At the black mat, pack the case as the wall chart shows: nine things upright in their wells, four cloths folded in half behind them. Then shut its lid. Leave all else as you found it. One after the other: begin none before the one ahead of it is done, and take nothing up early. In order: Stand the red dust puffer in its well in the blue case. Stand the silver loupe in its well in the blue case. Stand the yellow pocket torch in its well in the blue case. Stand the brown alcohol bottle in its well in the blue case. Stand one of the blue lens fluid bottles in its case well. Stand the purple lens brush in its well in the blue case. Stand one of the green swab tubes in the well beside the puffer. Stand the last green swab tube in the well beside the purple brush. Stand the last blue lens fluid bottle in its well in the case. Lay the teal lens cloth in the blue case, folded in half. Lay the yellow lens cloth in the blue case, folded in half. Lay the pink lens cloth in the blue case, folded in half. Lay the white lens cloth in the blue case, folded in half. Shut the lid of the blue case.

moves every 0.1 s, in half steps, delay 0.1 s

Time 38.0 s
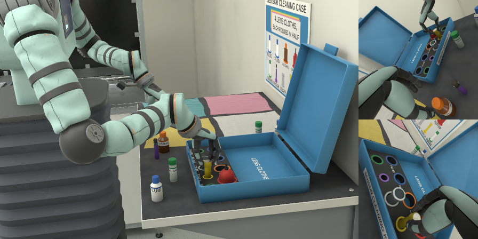C520 R511628515502600499585499552014t513525605i517551605m504553606e448578443 L478616577500600500409500541041t513487605i518434606m503433606e412565645

Rt500499500i500501500m500501500
Rt500499500i500502500m500502500
Rt500498500i500503500m500503500
Rt500498500i500503500m500503500
Rt500492500i500510500m500508500
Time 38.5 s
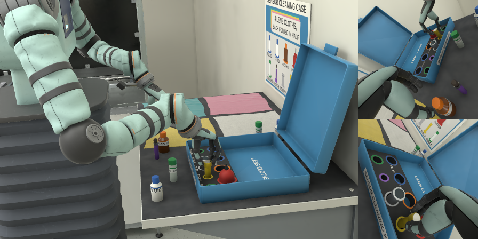C520 R511628515502600499585499552019t513523605i518553605m504555606e448578443 L478616577500600500409500541041t513487605i518434606m503433606e412565645

Ri500510500
hold
hold
hold
hold
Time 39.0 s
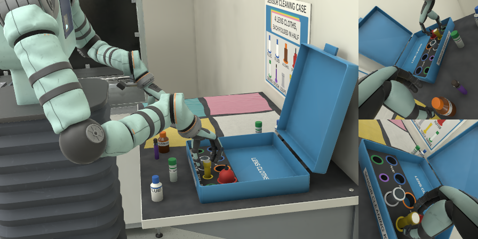C520 R511627515502600499585499552036t512515605i518564606m504563606e448578443 L478616577500600500409500541041t513487605i518434606m503433606e412565645

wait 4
R497490499 L497498499
R497482499 L499500498
R499470498 L499504498
R499456498 L499508498
R492448498 L497510499
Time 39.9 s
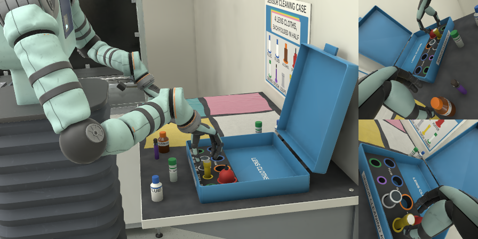C520 R511623515502600499585499552036t512515605i518564606m504563606e448578443 L478618576500600500409500541041t513487605i518434606m503433606e412565645

R483446494 L497510499
R469458486 L499512498498500501500
R453476479 L499512498
R446488476 L496510498
R445494474m500501500 L497512499
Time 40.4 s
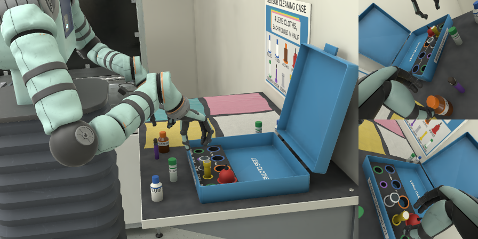C520 R503613512502600499585499552036t512515605i518564606m504563606e445577438 L478622576500600499409500541041t513487605i518434606m503433606e412566644

R444496475501500502500m500501500e459492466 L499512498
R444496475m500501500 L499512498
R445496474501500502500m500500499 L498512501
R444498475t500499500i500501500m500500499 L498512501
R445500477 L500510500
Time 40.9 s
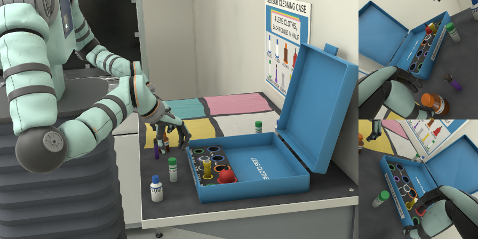C520 R487612505501600500585499552037t512515605i518564606m504564606e432575429 L478626576500600499409500541041t513487605i518434606m503433606e411567643

R447502477 L499510498
R458514480501500502500 L499510498
R471524487 L500510500
R486522492 L500506500
R496516498 L500502500
